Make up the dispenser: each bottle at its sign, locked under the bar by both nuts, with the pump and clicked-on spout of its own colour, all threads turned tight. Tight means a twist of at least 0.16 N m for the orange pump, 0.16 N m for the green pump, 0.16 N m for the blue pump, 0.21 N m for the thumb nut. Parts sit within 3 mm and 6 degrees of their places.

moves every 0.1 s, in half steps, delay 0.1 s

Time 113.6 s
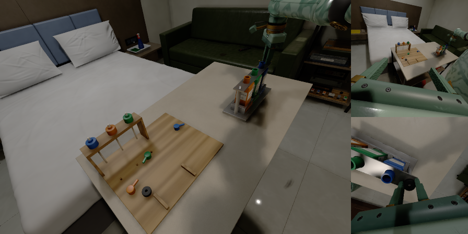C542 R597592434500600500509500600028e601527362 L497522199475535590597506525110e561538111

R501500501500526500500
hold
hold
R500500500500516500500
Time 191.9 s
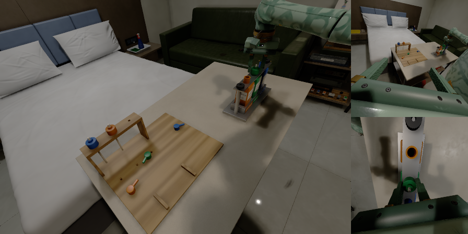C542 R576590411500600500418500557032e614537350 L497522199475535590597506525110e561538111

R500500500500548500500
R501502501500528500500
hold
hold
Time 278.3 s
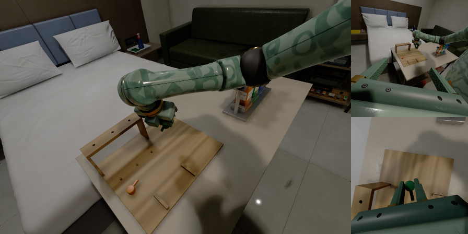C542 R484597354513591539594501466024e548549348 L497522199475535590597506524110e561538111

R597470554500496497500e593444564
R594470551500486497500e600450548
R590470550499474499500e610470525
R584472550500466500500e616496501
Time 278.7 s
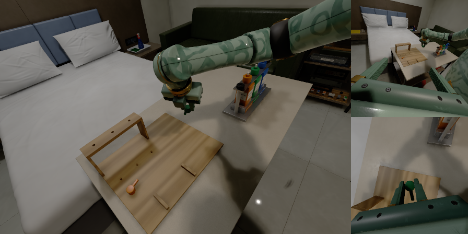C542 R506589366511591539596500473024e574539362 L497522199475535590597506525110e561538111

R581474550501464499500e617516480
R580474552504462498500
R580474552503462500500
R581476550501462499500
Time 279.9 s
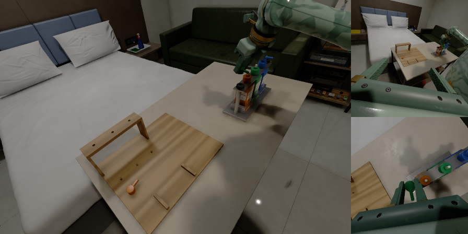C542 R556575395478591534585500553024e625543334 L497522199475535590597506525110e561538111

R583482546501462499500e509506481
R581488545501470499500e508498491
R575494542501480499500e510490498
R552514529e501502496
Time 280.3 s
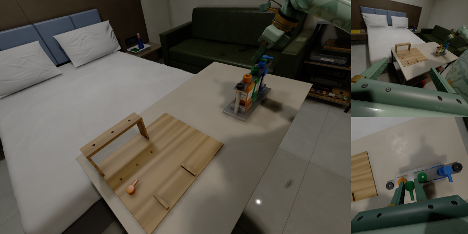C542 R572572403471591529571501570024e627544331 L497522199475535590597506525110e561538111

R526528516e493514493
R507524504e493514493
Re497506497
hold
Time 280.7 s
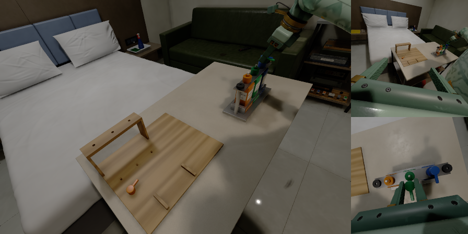C542 R579576407470591528568500573024e627546330 L497522199475535590597506525110e561538111

hold
R500500500
R497502503
R495502506
R492502509
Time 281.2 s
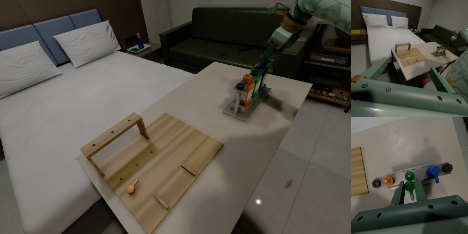C542 R579576408470591528568500573024e626546330 L497522199475535590597506525110e561538111

R492504509
R492504506
R492504506
R493502507500498500500
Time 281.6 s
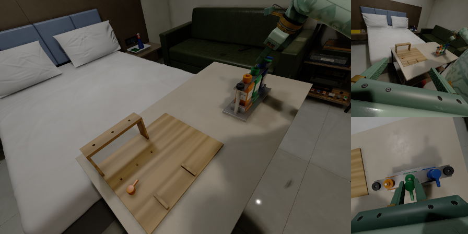C542 R577577409470591528568500573024e625546332 L497522199475535590597506525110e561538111

R493502507
R493504507
R493504507
R493504505
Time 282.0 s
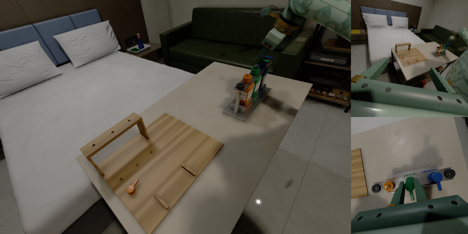C542 R575578411470591527567500574024e624546333 L497522199475535590597506525110e561538111

R494504503
R497506503
R499506501
R500508500
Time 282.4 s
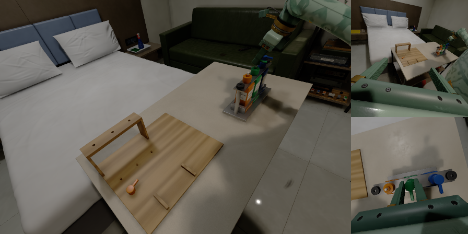C542 R574579411470591527567500574024e623547334 L497522199475535590597506525110e561538111

R500508500
R501508499
R500512500
R500514500499500499500
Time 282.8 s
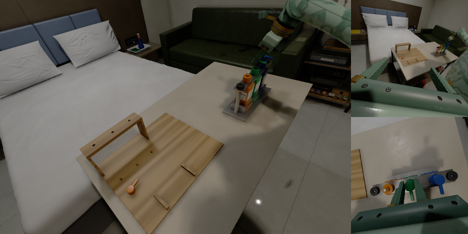C542 R574580412470591528567500574024e622547333 L497522199475535590597506525110e561538111

R500508500
R501506499
R501508499
R501512501
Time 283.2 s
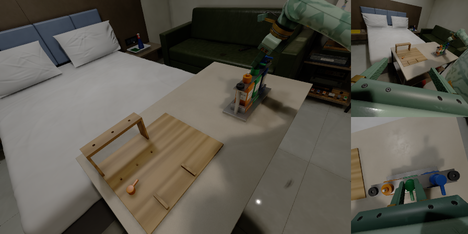C542 R574582411470591528567500574024e622548333 L497522199475535590597506525110e561538111

R501516501
R500518500
R500522500
R501526501
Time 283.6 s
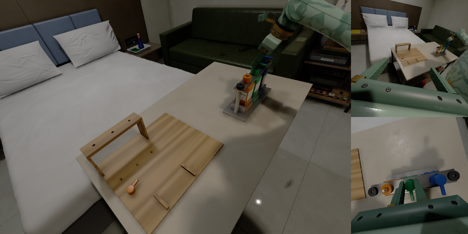C542 R574582412470591528567499574024e622548333 L497522198475535590597506525110e561538111

R500502503499500499500
hold
hold
R501500499
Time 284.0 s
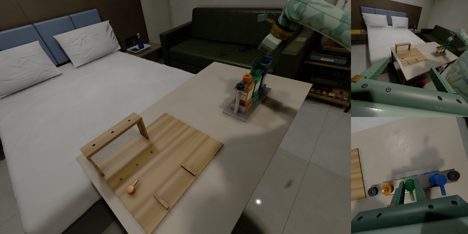C542 R574582412470591528567500574024e622548333 L497522199475535590597506525110e561538111

hold
hold
R501498499
R501494499
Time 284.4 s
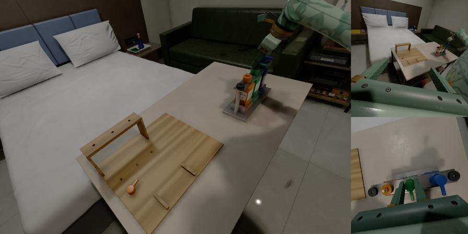C542 R574582412470591528567500574024e622548333 L497522199475535590597506525110e561538111

hold
hold
R501498499
hold
hold
hold
R500500500
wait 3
R501498499500500500514
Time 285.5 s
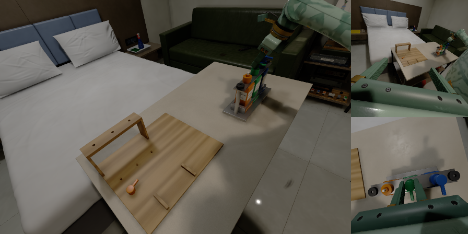C542 R574582411470591528567499574024e622548333 L497522199475535590597506525110e561538111

hold
hold
hold
R500496500
R504474498
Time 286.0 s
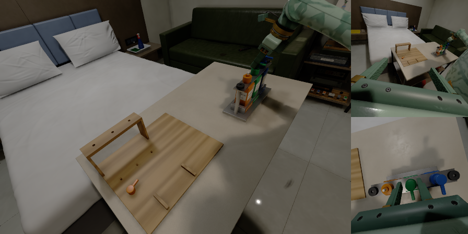C542 R574582411470591528567499574038e622548333 L497522199475535590597506525110e561538111

R504450493
R487434482497502500500e516468515
R462436473496504502506e497486519
R429460468496508504500e483500522
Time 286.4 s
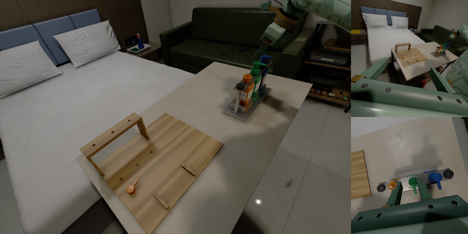C542 R571569408470591527569501573044e625543336 L497522199475535590597506525110e561538111

R405488464493514507500e474504525
R395508463489518509500e469506528
R394518465488522510500e462508530
R395522466486524512500e456510530
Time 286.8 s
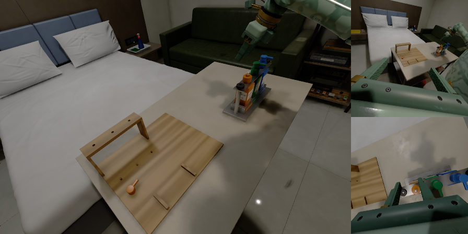C542 R551570401469591526577509563044e618544341 L497522199475535590597506525110e561538111

R394522465486524512500e450510530
R395522463485524511500e445512531
R396522462485526511500e443512529
R399522459485526511500e442510525
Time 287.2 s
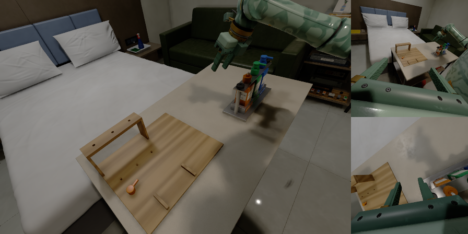C542 R528575394466592522586520546044e607546348 L497522199475535590597506525110e561538111

R402524453486524509500e441510522
R403524449486524509500e439512520
R407526444483526509500e437512515
R410526441483526509500e437512510
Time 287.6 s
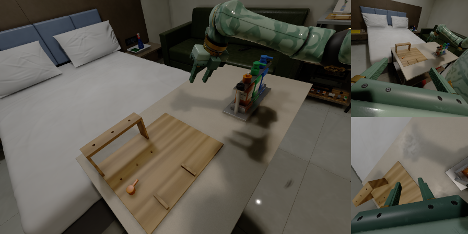C542 R508580383465592519592530527044e594548352 L497522199475535590597506525110e561538111

R412528436485524508500e435514506
R416530431483524506500e432516500
R419532428482526505500e430516496
R423532424482526499500e423514495
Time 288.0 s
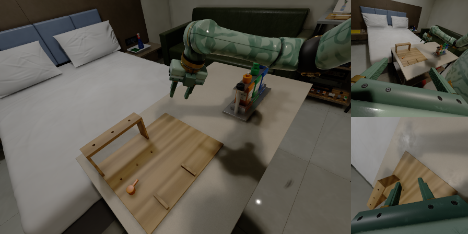C542 R492586371464592516593535509044e584550353 L497522199475535590597506525110e561538111

R430534419480526492500e415512489
R436534416481526488500e410514480
R438534413482526487500e410516468
R444534410482526487500e412520457
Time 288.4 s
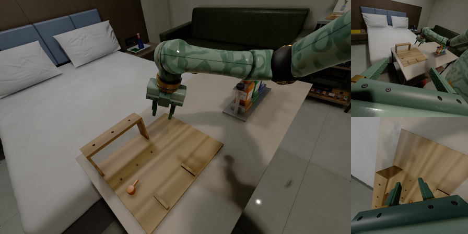C542 R477593355472596510595529487044e566553351 L497522199475535590597506525110e561538111

R447534407484526485500e413520447
R449534407485528484500e415520438
R451534406488528484500e416516431
R451534406491526483500e419510426
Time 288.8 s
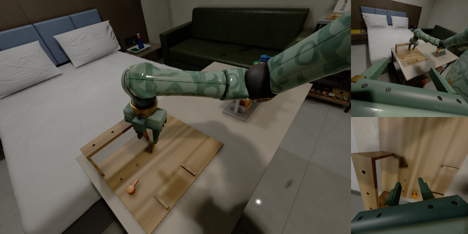C542 R466600336485599504592515465044e547557340 L497522199475535590597506525110e561538111

R452532407494522483500e422500423
R455532413495518485500e426492424
R460528420497512486500
R468522435
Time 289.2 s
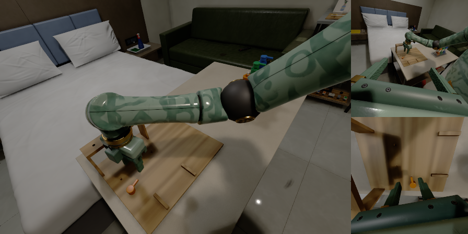C542 R456608317498600501587502451044e531557324 L497522199475535590597506525110e561538111

R474516454500502497500
R488508478
hold
hold
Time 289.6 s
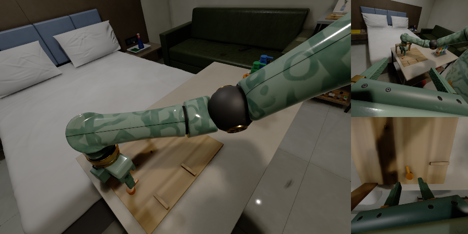C542 R451610308501600501586500450044e523555315 L497522199475535590597506525110e561538111

hold
R500522500
R500544500499500501500
R500556500
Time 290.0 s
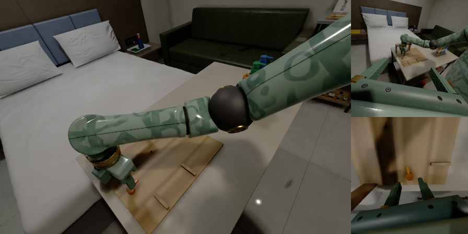C542 R451614308501600501586500450044e523555315 L497522199475535590597506525110e561538111

R500556500
R500548500
R500536500
R501518501
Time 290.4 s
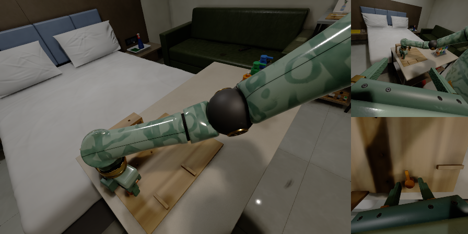C542 R451624308501600500586500450044e522555313 L497522199475535590597506525110e561538111

R501506501
hold
R500498500500500500460
R500498500500500500460
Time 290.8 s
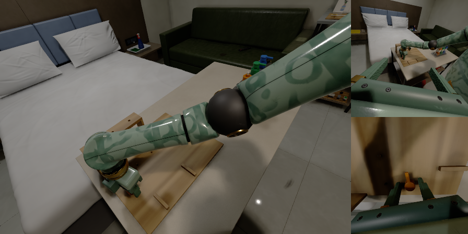C542 R451626309500600500586500450036e521555313 L497522199475535590597506525110e561538111

R500500500500500500464
hold
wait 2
R501478501
R503454503500502500500
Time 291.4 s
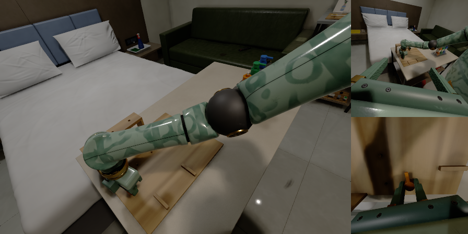C542 R451626309500600500586500450024e522555313 L497522199475535590597506525110e561538111

R513432509500506500500
R523420519500512500500
R540418534499520499500
R554426547500528497500
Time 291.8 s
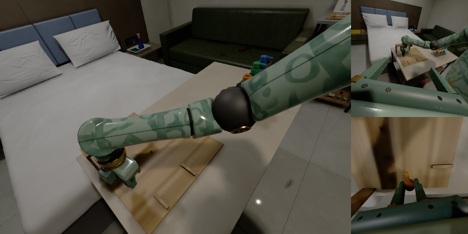C542 R453613310499600500584501446024e526557317 L497522199475535590597506525110e561538111

R563442555500532497500
R568456559499536499500
R571466562499538499500
R571470562501538499500e561496564
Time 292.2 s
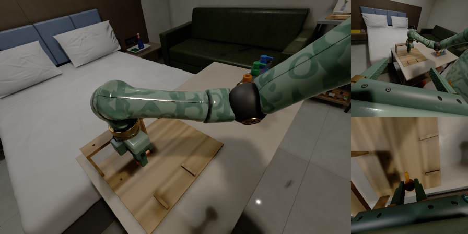C542 R467600322499600500568500426024e540561329 L497522199475535590597506525110e561538111

R572472561500538497500e564482578
R573474562499538499500
R573474562499538499500
R573474562499538499500
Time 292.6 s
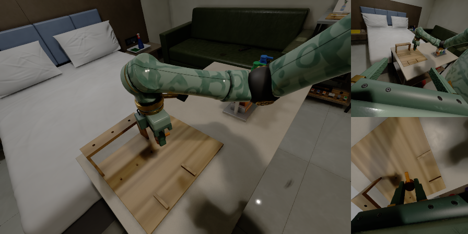C542 R482594335499600500545501411024e554557344 L497522199475535590597506524110e561538111

R573474562500538497500e570470551
R572476564500538497500e571472541
R572476564499538499500e572474534
R572476564499538499500e572474528
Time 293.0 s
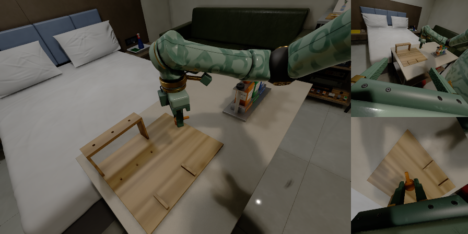C542 R495589346500600500523500403024e565553351 L497522199475535590597506525110e561538111

R573476562500540497500e570476521
R572476564501540499500
R572478564500538500500
R572478564500538500500
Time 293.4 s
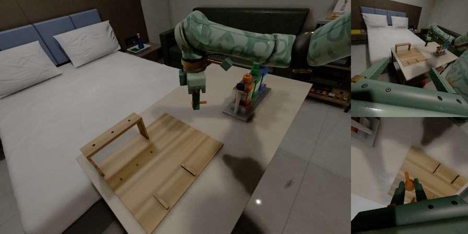C542 R510584359500600500496500400024e580548355 L497522199475535590597506525110e561538111

R573480562500538497500e559484500
R575480563500538497500
R573480565499540499500e560470503
R573480565500540500500
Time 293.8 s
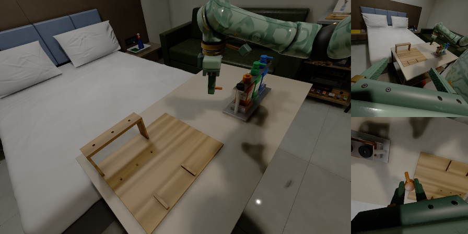C542 R525580372500600500470500405024e593545355 L497522199475535590597506525110e561538111

R573478565501538499500
R573480565501536499500
R575480566501534499500
R578482569500530500500e528492490
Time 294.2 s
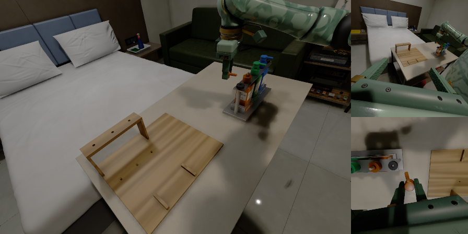C542 R540575386500600500445500417024e603539355 L497522199475535590597506525110e561538111

R576488565500520500500e518500489
R567496557501510499500e509508490
R544514538501504499500
R519530518
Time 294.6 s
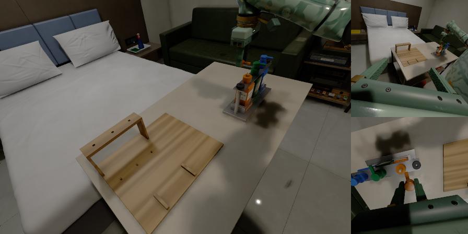C542 R557573400500600500432499427024e608539352 L497522199475535590597506525110e561538111

R504526504
R501510501
R500500500
hold
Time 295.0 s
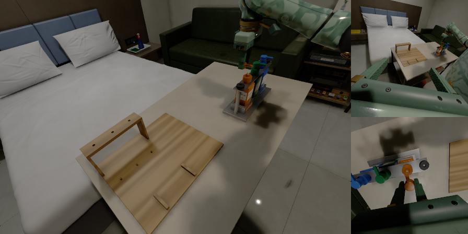C542 R558577401500600500432500427024e607542351 L497522199475535590597506525110e561538111

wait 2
R501500499
R507502495
R508502494
R510502493
